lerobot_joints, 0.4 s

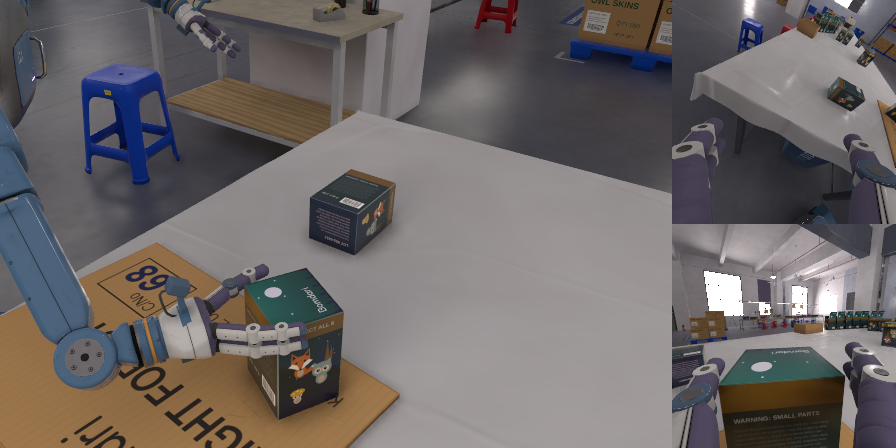R joints 100 66 43 96 -78 -43, 586 -709 168, 98 19 9, 18 -98 3, 126, tips 0 -75 146, 12 74 147, -12 74 147. L joints 167 62 116 -16 -14 51, 589 287 223, 67 -52 -53, -42 -85 31, 126, tips 0 75 145, 12 -74 147, -12 -74 147. Torso joints 619. Camera 502 -1332 675, 21 83 -52, 97 -22 4
{"right_j1.pos": 100.3, "right_j2.pos": 66.1, "right_j3.pos": 42.7, "right_j4.pos": 96.3, "right_j5.pos": -77.8, "right_j6.pos": -43.0, "right_grip.pos": 100, "right_thumb_x.pos": 0.0, "right_thumb_y.pos": -74.9, "right_thumb_z.pos": 145.6, "right_index_x.pos": 11.5, "right_index_y.pos": 74.3, "right_index_z.pos": 146.9, "right_middle_x.pos": -11.5, "right_middle_y.pos": 73.9, "right_middle_z.pos": 146.6, "left_j1.pos": 167.2, "left_j2.pos": 61.9, "left_j3.pos": 116.0, "left_j4.pos": -16.0, "left_j5.pos": -13.6, "left_j6.pos": 50.9, "left_grip.pos": 100, "left_thumb_x.pos": 0.0, "left_thumb_y.pos": 75.1, "left_thumb_z.pos": 145.4, "left_index_x.pos": 11.5, "left_index_y.pos": -74.1, "left_index_z.pos": 146.5, "left_middle_x.pos": -11.5, "left_middle_y.pos": -74.1, "left_middle_z.pos": 146.5, "t1.pos": 619.4}

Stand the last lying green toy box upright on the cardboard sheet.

{"right_j1.pos": 118.8, "right_j2.pos": 65.9, "right_j3.pos": 43.2, "right_j4.pos": 64.3, "right_j5.pos": -65.1, "right_j6.pos": -33.4, "right_grip.pos": 100, "right_thumb_x.pos": 0.0, "right_thumb_y.pos": -75.6, "right_thumb_z.pos": 145.8, "right_index_x.pos": 11.5, "right_index_y.pos": 74.2, "right_index_z.pos": 147.0, "right_middle_x.pos": -11.5, "right_middle_y.pos": 74.4, "right_middle_z.pos": 146.7, "left_j1.pos": 167.2, "left_j2.pos": 62.0, "left_j3.pos": 116.0, "left_j4.pos": -16.2, "left_j5.pos": -13.6, "left_j6.pos": 51.0, "left_grip.pos": 100, "left_thumb_x.pos": 0.0, "left_thumb_y.pos": 75.1, "left_thumb_z.pos": 145.4, "left_index_x.pos": 11.5, "left_index_y.pos": -74.1, "left_index_z.pos": 146.5, "left_middle_x.pos": -11.5, "left_middle_y.pos": -74.1, "left_middle_z.pos": 146.5, "t1.pos": 619.3}
